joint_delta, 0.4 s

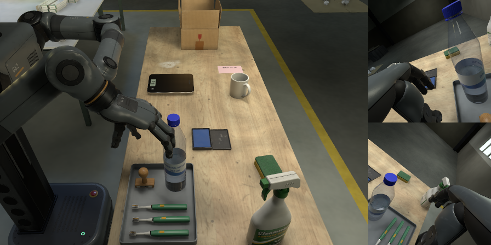R joints 30 88 1 110 82 -85 29, 551 -404 1143, 0 0 -100, 100 0 0, 96, tips 17 -13 122, 29 106 123, 6 107 125, -18 107 121. L joints 93 14 -70 82 -135 97 -72, 528 -178 977, 21 -12 -97, -91 -38 -15, 44, tips 17 -17 124, 26 -77 125, 6 -78 125, -15 -78 121. Torso joints 597. Camera 637 -859 1581, 1 77 -64, 100 -2 0

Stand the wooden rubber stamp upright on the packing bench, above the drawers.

R505500498499501498500500 L566351429339527462605501t500501500i500500500m500499500r500500500 T498
